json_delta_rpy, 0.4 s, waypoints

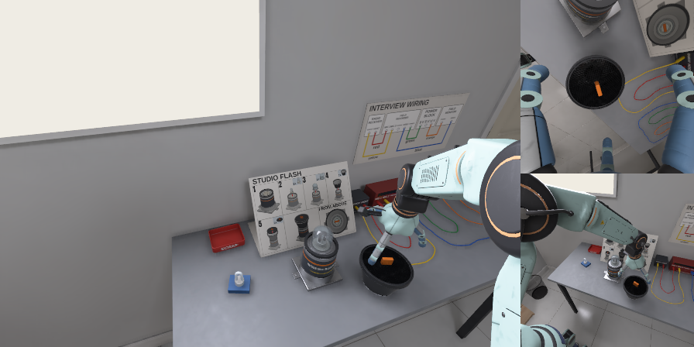R 518 -207 209, 22 -10 -97, 63 -74 22, 142, tips 0 -92 140, 80 46 140, -80 47 140. Base. Camera 61 203 748, 84 -7 -54, -8 -100 0

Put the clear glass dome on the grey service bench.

{"arm": {"position": {"x": 16.6, "y": 47.4, "z": 51.5}, "rotation": {"roll": -1.1, "pitch": -18.9, "yaw": -5.7}, "thumb": {"thumb_x": 0.0, "thumb_y": -0.4, "thumb_z": -0.3}, "index": {"index_x": 0.0, "index_y": 0.0, "index_z": 1.0}, "middle": {"middle_x": 0.3, "middle_y": 0.2, "middle_z": -0.5}}, "base": {"forward": 0.0, "left": -0.2, "turn_left": 0.0}}
